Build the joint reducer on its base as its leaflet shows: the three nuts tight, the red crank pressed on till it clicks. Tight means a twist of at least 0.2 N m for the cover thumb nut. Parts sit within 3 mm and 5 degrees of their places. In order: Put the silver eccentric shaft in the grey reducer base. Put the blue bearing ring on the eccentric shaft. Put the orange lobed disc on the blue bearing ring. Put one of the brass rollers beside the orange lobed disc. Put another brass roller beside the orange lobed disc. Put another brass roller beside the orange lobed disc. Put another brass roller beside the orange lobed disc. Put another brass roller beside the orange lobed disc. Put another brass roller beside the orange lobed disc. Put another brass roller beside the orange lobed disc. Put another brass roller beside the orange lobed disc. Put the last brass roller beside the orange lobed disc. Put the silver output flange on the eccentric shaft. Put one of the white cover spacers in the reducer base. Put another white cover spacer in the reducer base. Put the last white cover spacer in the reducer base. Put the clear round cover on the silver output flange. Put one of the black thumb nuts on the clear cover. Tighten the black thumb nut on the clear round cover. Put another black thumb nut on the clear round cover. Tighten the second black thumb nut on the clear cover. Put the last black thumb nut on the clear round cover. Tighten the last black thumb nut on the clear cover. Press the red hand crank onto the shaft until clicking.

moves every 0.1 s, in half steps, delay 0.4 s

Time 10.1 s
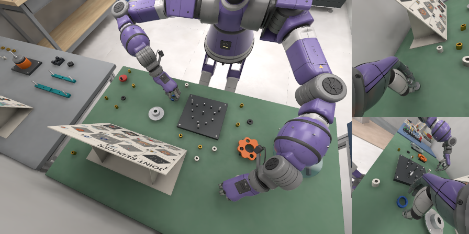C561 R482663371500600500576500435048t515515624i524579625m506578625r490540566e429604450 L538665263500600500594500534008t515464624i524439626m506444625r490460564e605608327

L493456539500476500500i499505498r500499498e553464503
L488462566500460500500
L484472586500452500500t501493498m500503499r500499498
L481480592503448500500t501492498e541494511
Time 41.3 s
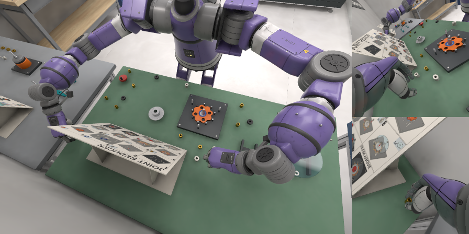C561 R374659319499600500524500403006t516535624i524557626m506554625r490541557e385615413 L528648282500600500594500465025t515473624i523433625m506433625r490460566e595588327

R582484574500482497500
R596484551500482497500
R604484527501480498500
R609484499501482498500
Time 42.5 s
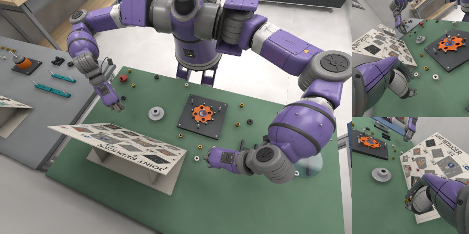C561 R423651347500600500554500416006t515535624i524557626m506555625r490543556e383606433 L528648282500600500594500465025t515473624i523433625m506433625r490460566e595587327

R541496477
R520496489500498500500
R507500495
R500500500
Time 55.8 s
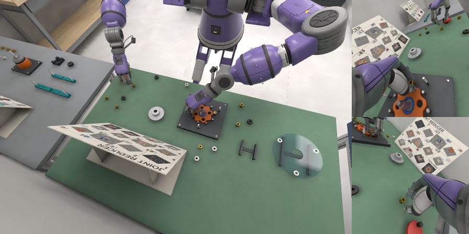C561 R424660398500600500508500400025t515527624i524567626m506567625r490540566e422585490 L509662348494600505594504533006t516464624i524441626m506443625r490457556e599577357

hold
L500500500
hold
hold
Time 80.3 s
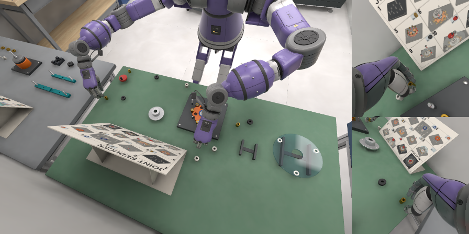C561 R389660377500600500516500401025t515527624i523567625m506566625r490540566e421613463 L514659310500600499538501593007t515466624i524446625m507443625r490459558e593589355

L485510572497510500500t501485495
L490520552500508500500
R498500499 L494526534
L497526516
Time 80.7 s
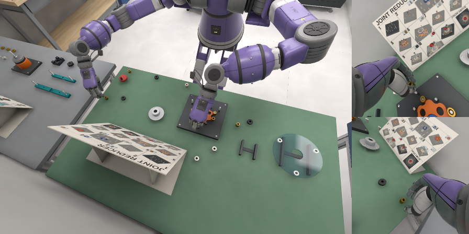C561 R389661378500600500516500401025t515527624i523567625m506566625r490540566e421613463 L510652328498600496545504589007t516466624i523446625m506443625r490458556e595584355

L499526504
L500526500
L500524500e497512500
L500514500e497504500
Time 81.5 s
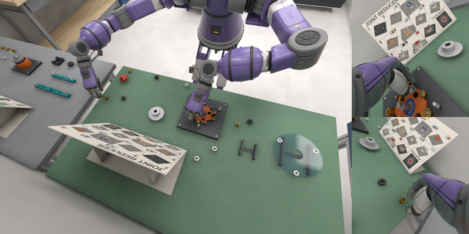C561 R389660377500600500516500401025t515527624i523567625m506566625r490540566e421613463 L508661340498600495550506586007t516466624i523446625m506443625r490457556e593590355

L500508500504500498500t500489496i499505498m500506497
L498510496511500494500t500496499i500502499m500502499
L497508495516500490500t500501500i500499500m500499500
L497504497512500495500t500501500i500499500m500499500
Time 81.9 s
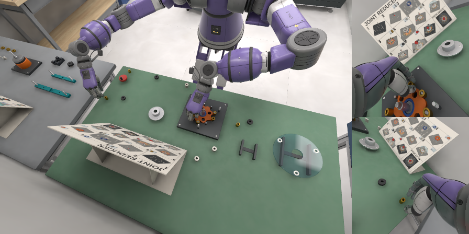C561 R389660377500600500516500401025t515527624i523567625m506566625r490540566e421613463 L508662340497600495550506586006t516465624i523445625m506443625r490457556e593590355

Lt500502500i499498500m500498500
L500500500t501503500i500498500m500498500
L500494500t501505500i500493500m500495500r500501502
L500478500t500506501i500492500m500495500r500501505
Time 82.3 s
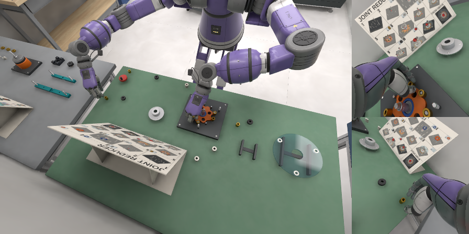C561 R389660377500600500516500401025t515527624i523567625m506566625r490540566e421613463 L507663339501600502550498586008t515466624i524445625m506442625r490457556e591590355

L501460498496500502500t499504501i500494500m500497500r500502506e507472501
L504460501488500505500t499505501i500493500m500495500r500502506
L507470504481500510500t500502500r500501505
L507484504474500515500
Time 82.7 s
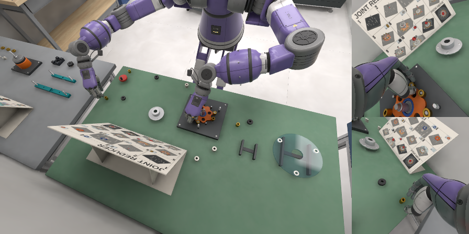C561 R389660377500600500516500401025t515527624i523567625m506566625r490540566e421613463 L507663340502600504550496586014t516469624i523441625m506439625r490458556e591590355

L505496504473500516500r500500502
L505508504476500516500
L505514504481500513500
L503524503486500507500
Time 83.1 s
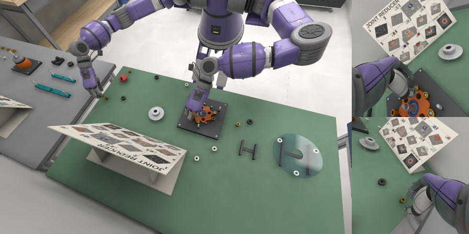C561 R388660377500600500516500401025t515527624i523567625m506566625r490540566e421614463 L508656339498600496550505586028t515475625i523432625m506433625r490460564e594586355

L502530501492500503500e497522500
L500532500e497518500
L500528500e497514500
L502518501
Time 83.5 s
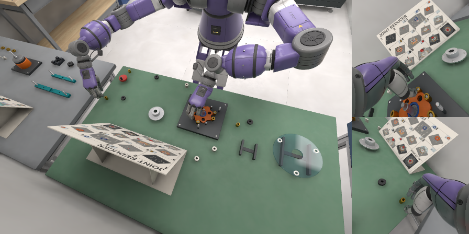C561 R388660377500600500516500401025t515527624i523567625m506566625r490540566e421614463 L508656340488597480549524584029t515475624i523431625m506431625r490460566e597591355

hold
Lt500501500
hold
hold
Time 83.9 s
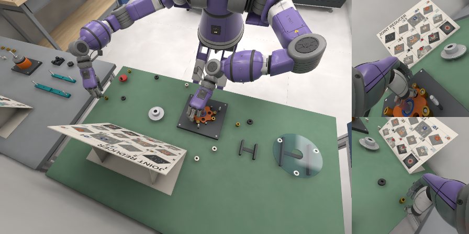C561 R388660377500600500516500401025t515527624i523567625m506566625r490540566e421613463 L509662339485596475548529583029t515475624i523431625m506431625r490460566e597596355

L497500500
L496500502
L496500502
hold
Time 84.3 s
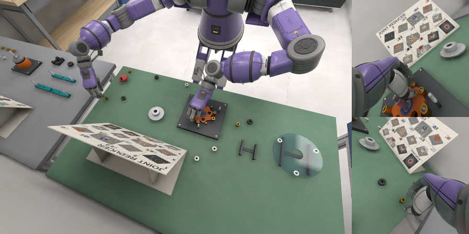C561 R389660377500600500516500401025t515527624i523567625m506566625r490540566e421613463 L509663340486596475548529583029t515475624i523431625m506431625r490460566e597596355

Lt501501501
L499500502
hold
Lt502500500
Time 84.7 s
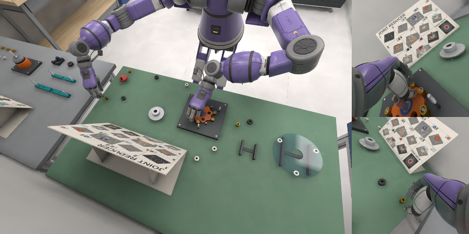C561 R389660377500600500516500401025t515527624i523567625m506566625r490540566e421613463 L508663340486596475548529583029t514475624i523431625m506431625r490460566e596596355

hold
L497500503
hold
Lt503501500
hold
Lt504501500
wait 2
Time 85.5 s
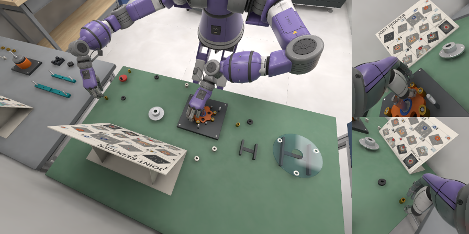C561 R389660377500600500516500401025t515527624i523567625m506566625r490540566e421613463 L508663340486596475548529583029t513475624i523431625m506431625r490460566e596596355

L497500503t505501501
hold
L496500505
hold
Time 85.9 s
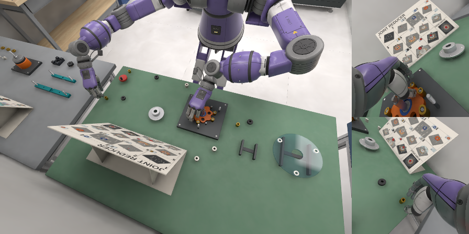C561 R389660377500600500516500401025t515527624i523567625m506566625r490540566e421613463 L508663340486596475548529583029t514475624i523431625m506431625r490460566e596596355

Lt506501500
Lt506502500
hold
L495500503t507502500
hold
L495500503
Lt508502501
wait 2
L500486500t509502500
L505472497
L505458497
L505452497t499499500e513466500
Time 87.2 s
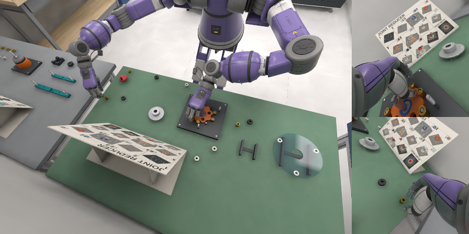C561 R389660377500600500516500401025t515527624i523567625m506566625r490540566e421613463 L508663340486596475549529582029t513475624i523431625m506431625r490460566e595596355

L503456497t494499500e507468501
L500468500500500500500t494498500e506474500
L500482500t496499500e503488500
hold
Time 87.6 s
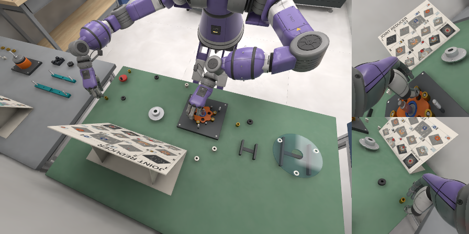C561 R388660378500600500516500401025t515527624i523567625m506566625r490540566e421613463 L508656340485596475549529582031t522477624i523431625m506431625r490460566e597594355

R500498500
hold
R501502498 L503500500t500498500i500502500m500502500
R509514492e500500497 L518494497503506500500t500497499i500501500m500502499
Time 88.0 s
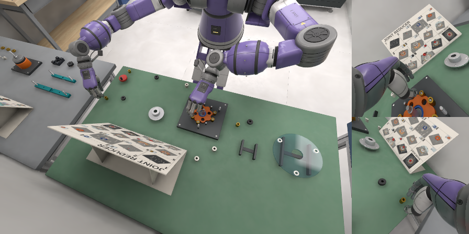C561 R388661377500600500516500401025t515527624i523567625m506566625r490540566e421614463 L509650340485596475549529582029t516475624i523431625m506431625r490460566e598588356

R517528486t500502500i501498500m500498500 L538490490505512497500t500491498i500503499m500504498r500499498
R515536489t500504500i501496500m500495500 L560494486508520494500t500499500i501500500m500501500r500500501
R507538498 L573502483509524492500t500495499i500503500m500503500r500500499e593480530
R502524501t500504500i500496500m500495500 L584512483509528492500t501491498i499505499m500505499r500500497e598482540
R500510500t500504500i500496500m500495500 L595522479511530491500t500503501i500500501m500499501r500500501e597482547
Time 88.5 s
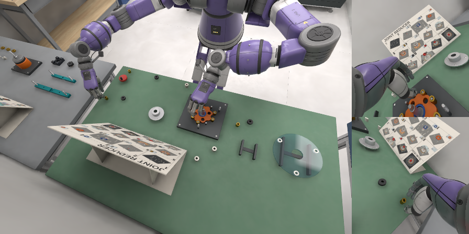C561 R390662376500600500516500401025t515527624i523567625m506566625r490540566e421614463 L511650339485596476551528581025t516473624i523432625m506433625r490460566e601588356

R500502500i500496500m500495500 L598526479512530489500i500498501r500500502
Rt500504500i500496500m500495500 L595524479512532489500t499508502e571492546
Rt500504500i500495500m500495500 L592524479510532488500i500499500e561506542
Rt500501500i499500500m500499500 L589524479508530488500e549516538
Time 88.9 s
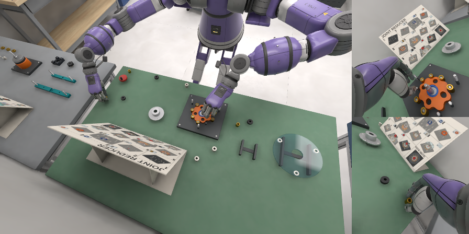C561 R391668376500600500516500401016t515531624i524563625m506561625r490540566e422616462 L525651336487598484564521574016t516467623i523435625m506436624r490460564e619584362

Rt501507498i499497499m500498498r500500499 L579522482506526490500e541520533
Rt502514495i498495497m500495496r500500497 L566518485506522490500e527520524
Rt502517494i498492497m500493496 L549514489505518491500e517512514
Rr500500497 L535510493502514494500e511502509
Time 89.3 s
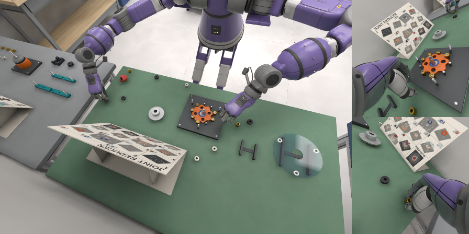C561 R391669376500600500516500401009t515534625i524559626m506556626r490540566e422616462 L545656333492600494581510558024t515473624i523434626m506434626r490460566e635583372

Ri498490497m500493497r500500497 L521508497501508496500e508500507
Rt501515495 L507500498
Rr500500497
Rr500501497
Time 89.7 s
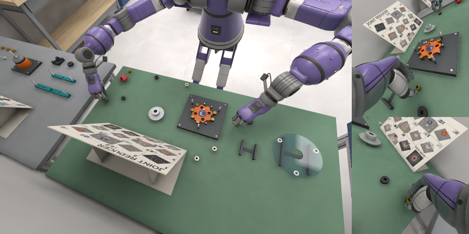C561 R391669376500600500516500401007t515536624i524559625m506556625r490540563e422616462 L561660329499600500590501544025t515473625i524433626m506434626r490460566e641586377

R500496500
R507482498r500501497
R517466496
R543460493501500498500
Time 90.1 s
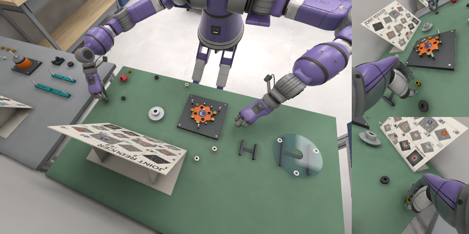C561 R391669376500600500516500401007t515536624i524559625m506555625r490541560e422616462 L563661329500600500591500542025t515473625i524433626m506434626r490460566e642587378

R570466489r500501499
R592476485
R599484483503500497500
R606488481e500494503
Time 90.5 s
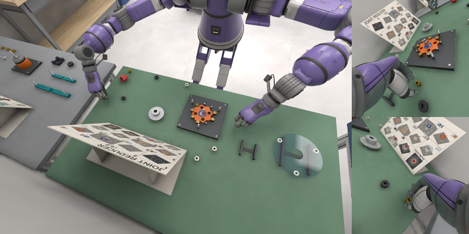C561 R394664375500600500516500401007t515536624i524559625m506555625r490542556e422615463 L563661329500600500591500542025t515473625i524433626m506434626r490460566e642587378

R611490479501498496500
R609492481501498496500
R611494482
R606490481500500497500
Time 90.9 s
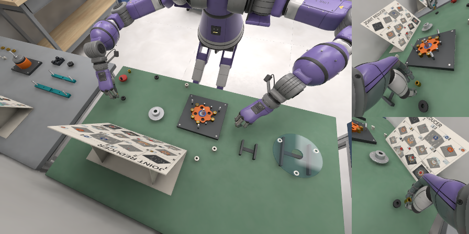C561 R413659372501600502516501401007t515536624i524559625m506555625r490543556e421613467 L563661329500600500591500542025t515473625i524433626m506434626r490460566e642587378

R609490481501500496500
R606492481
R606492481503500497500
R606490481503500497500
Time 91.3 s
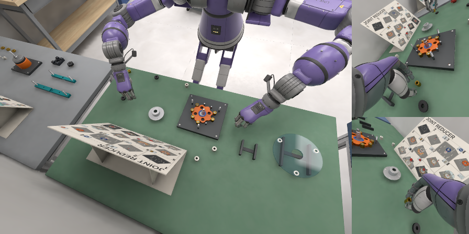C561 R437657368502600502517502401007t515536624i524559625m506555625r490543556e422614465 L563661329500600500591500542025t515473625i524433626m506434626r490460566e642586378

R611492482e524524436
R609492481501500498500
R606492481503500497500t500515495
R609490481
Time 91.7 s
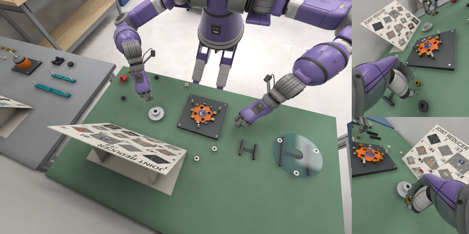C561 R456656365504600503516502401007t515536624i524559625m506555625r490543556e424620456 L563661329500600500591500542025t515473625i524433626m506434626r490460566e642586378

R609490481500500497500
R609492481500500497500
R609492481501500498500
R608494482501500498500
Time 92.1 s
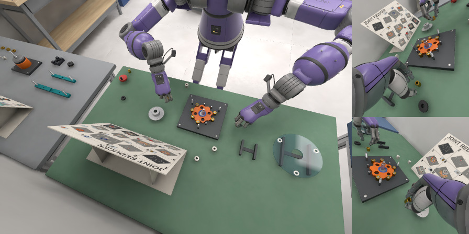C561 R480654361506600505516504401007t515536624i524559625m506555625r490543556e431626441 L563661329500600500591500542025t515473625i524433626m506434626r490460566e642586378

R606496481503500497500e567506431
R595504485e563504443
R583510487e558506458
R564518490
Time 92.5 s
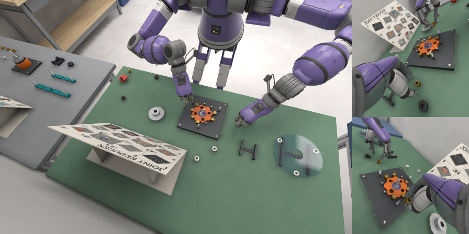C561 R506652356507600506516505401007t515536624i524559625m506556625r490543556e443630425 L563661329500600500591500542025t515473625i524433626m506434626r490460566e642586378

R545522491500500497500
R525528495
R508528499
R502528501
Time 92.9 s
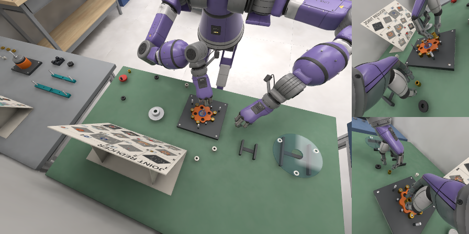C561 R526653353508599507516506401007t515536624i524559625m506556625r490543556e457632413 L563660329500600500591500542025t515473625i524433626m506434626r490460566e642586378

R500526500
R500518500
hold
hold
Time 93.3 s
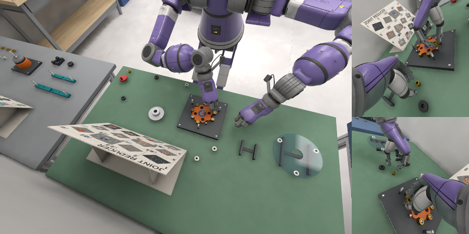C561 R530658352510599507516506402007t515536624i524559625m506556625r490543556e462634412 L563661329500600500591500542025t515473625i524433626m506434626r490460566e642586378

hold
R499502502500500503500
R502506501498500506500t501511496i499493497m499495498 L499502502
R504506501497500513500t500504499i500498499m500498499 L488514505
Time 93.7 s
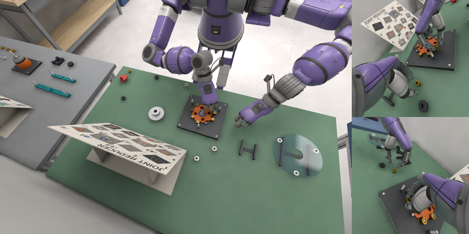C561 R530662352510599507516505401007t515536624i524559625m506556625r490543556e462636413 L563661329500600500591500542025t515473625i524433626m506434626r490460566e642586378

R504504501496498517500t500499500i500501500m500501500 L479528509t500496500i500503500m500504500
R502502501497498513500t500499500 L485538505t500494500i500506500m500506500
Rt500498500i499502500m500502500 L496538502
R502498501t500498500i499502500m500503500 L500522500t500495500i500506500m500506500e497518497
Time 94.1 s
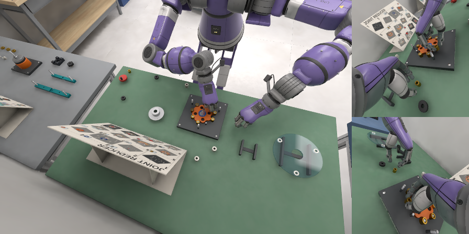C561 R530663353506600506516505401007t515536624i524559625m506556625r490543556e462636413 L563661329500600500591500542025t515473625i524433626m506434626r490460566e642586378

R500494500t500495500i500505500m500507500r500499502 L500508500t500495500i500506500m500506500e500512500
R499478502m500507500r500499505 Lt500495500i500506500m500506500
R493462505t500498500i500501500m500504500r500499505 Lt500498499i500502499m500502499
R471458518t500497500i500502500m500504500r500499506 Lt500492497i499503498m500504497r500500499
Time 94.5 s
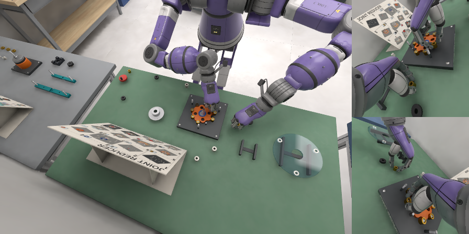C561 R530663353499600504517504401011t515533624i524561626m506557625r490543556e464635411 L560668330500600500591500542015t515468625i524438626m506439626r490460566e639588375

R446466532500496500500r500499505 Lt501485494i499506497m500506496r500500497
R425478546500494500500r500499504e425490546 Lt502481493i498508497m500508496
R412486556500494500500e414488563 Lr500500497
R408496558500494500500r500500501 Lt501484494r500500497
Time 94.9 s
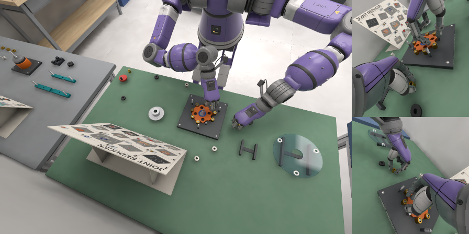C561 R529657353499600504517504401021t514529624i524565626m506564625r490541561e464634410 L560669330500600500591500542010t515467625i524442626m506442626r490460566e639589375

R408502558500494500500t501500500r500500501 Li498509497m499509496
R405506558500494500500 Lt501484495r500500497
R408508558500494500500
R404508559500494500500 Lr500499497
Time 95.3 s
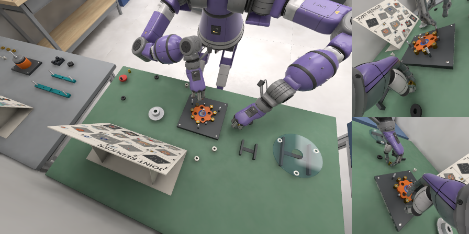C561 R513653364499600503520503402025t514527624i524567626m506567625r490540565e449631419 L560669330500600500591500542007t516464624i524442625m506443625r490460563e639589375

R408508558501494498500
R408508558501494498500 Lt500487496i499507498m500507497r500499498
R405508558500494500500e459412623 Lt500489497i499506498m501506498r500499498
R405508558500494500500 Lt500489496
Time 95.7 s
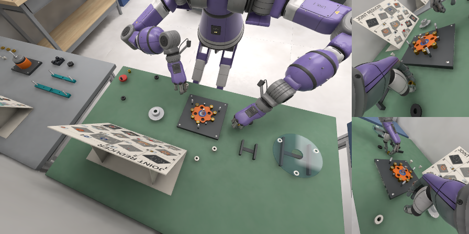C561 R493654376499600502525502403025t515527624i524567626m506567625r490540566e433628441 L560669330500600500591500542007t516464624i524442625m505443625r490460559e639589375

R406508559500494500500 Lm500506497r500499499
R408508558500494500500
R406508556500496500500
R405508558498496499500
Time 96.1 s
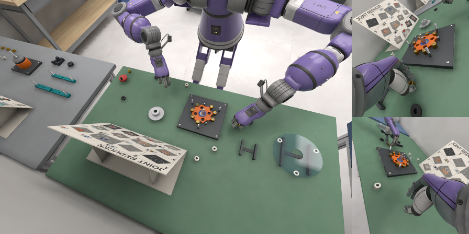C561 R473656388499600502529502404025t515527624i524567626m506567625r490540566e421614467 L560669330500600500591500542007t516465624i524443625m506442626r490458557e639589375

R408508558498494499500
R405508558500494500500
R405506558500494500500e522460535
R405506558500494500500
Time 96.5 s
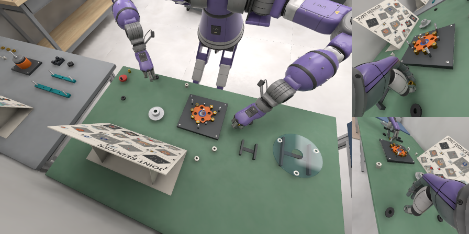C561 R453657401499600501533502406025t515527624i524567626m506567625r490540566e421591488 L560669330500600500591500542007t516465624i524443625m506443626r490457556e639589375

R412506556498494499500
R423508550500494500500
R435506542500494500500
R448504532 L500500500
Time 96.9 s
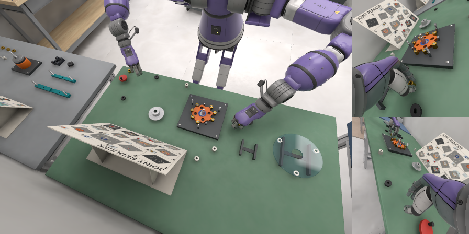C561 R433659413500600501537501407025t515527624i524567626m506567625r490540566e426576498 L560669330500600500591500542007t516465624i524443625m506443625r490457556e639590375

R462504523500498500500
R481502513
R495502503
hold
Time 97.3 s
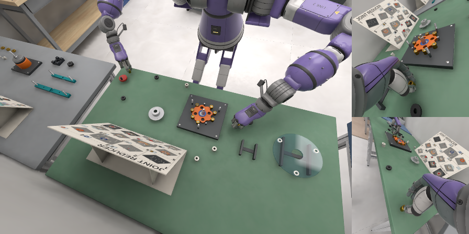C561 R417660423500600500540500409025t515527624i524567626m506567625r490540566e428576503 L560669330500600500591500542007t516465624i524443625m506443625r490457556e639590375

hold
L495480503
L487460509501502498500
L469448521503502497500
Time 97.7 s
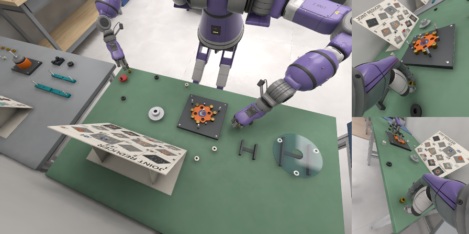C561 R413661425500600500541500409025t515527624i524567626m506567625r490540566e428577503 L560669330500600500591500542007t516465624i524443625m506443625r490457556e639590375

L447448536504504495500
L428450549505504494500e465468473
L420456555507506492500t499487496i499507498m500507497e454464465
L412468562507506492500t500486495i498507497e436466458
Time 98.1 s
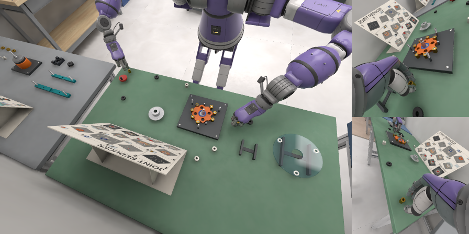C561 R413660425500600500541500409025t515527624i524567626m506567625r490540566e428577503 L558663331501600500591499541007t516465624i524443625m506443625r490457556e640589376

L412484562507506492500t500484494i498508497m500508496e427474456
L416496557507506492500e423480457
L429508552505504494500e425490464
L443518541504504495500t500487496i499507498m500507497
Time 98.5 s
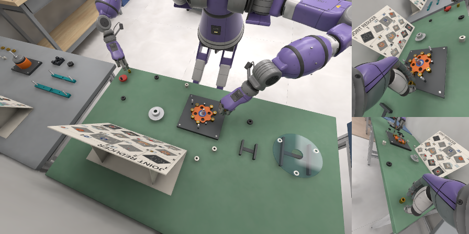C561 R413661425500600500541500409025t515527624i524567626m506567625r490540566e428577503 L543653342505600504592493538007t515465624i524443625m506443626r490457556e633583371

L458524530t499490497i499505498m500506497
L478526516
L493528505502500501500
L500528500t500489496
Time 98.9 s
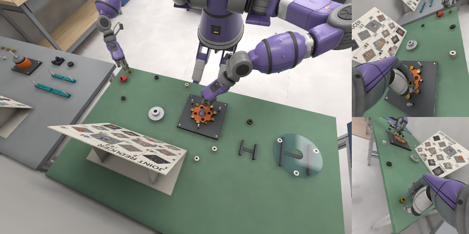C561 R413661425500600500541500409025t515527624i524567626m506567625r490540566e428577503 L527653354511599508593487534007t515464624i524443625m506442625r490457556e617578362

L500526500
L500516500
L500506500
hold
